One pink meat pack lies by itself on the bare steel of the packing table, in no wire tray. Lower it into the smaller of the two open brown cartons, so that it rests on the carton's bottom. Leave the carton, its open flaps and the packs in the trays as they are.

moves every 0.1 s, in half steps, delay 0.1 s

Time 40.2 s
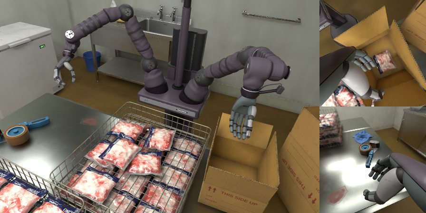C536 R373670530537580454414511450038t515516639i521568640m504569640r487569636l472571621e450589606 L584638401485568428486426434066t515498639i521418641m504417641r488416636l472414621e612606506

L513430566
L514456570503500500500
L512474564
L511484550504500499500
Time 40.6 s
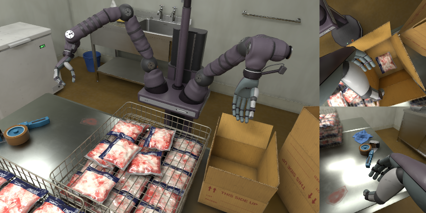C536 R373670531537580453414511450038t515516639i521568640m504569640r487569636l472571621e450589606 L586629411485567427486426434066t514498639i521418641m504417641r488416636l472414621e612600514

L508492537
R501498502 L506494524503500500500
hold
hold
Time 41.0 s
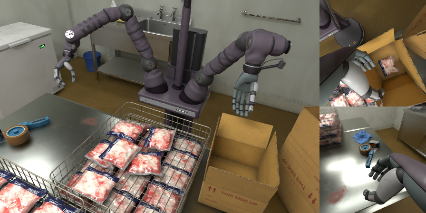C536 R373670531537580454414511450038t515516639i521568640m504569640r487569636l472571621e450589606 L587627417485568428486427433066t515498639i521418641m504417641r488416636l472414621e612596521

hold
hold
hold
hold
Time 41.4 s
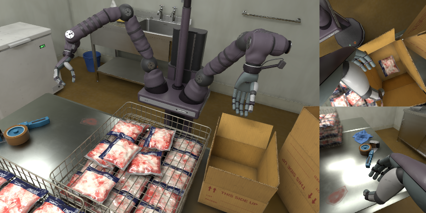C536 R373670531537580454414511450038t515516639i521568640m504569640r487569636l472571621e450589606 L587627417485568429486427433066t515498639i521418641m504417641r488416636l472414621e612596522

L502498503
hold
hold
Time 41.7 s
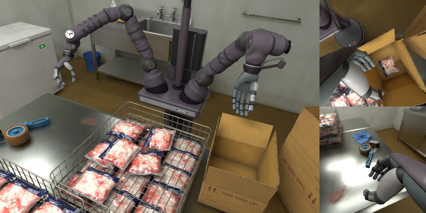C536 R373670531537580454414511450038t515516639i521568640m504569640r487569636l472571621e450589606 L587627417485568429486427433066t515498639i521418641m504417641r488416636l472414621e612596522

hold
hold
hold
hold
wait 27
done
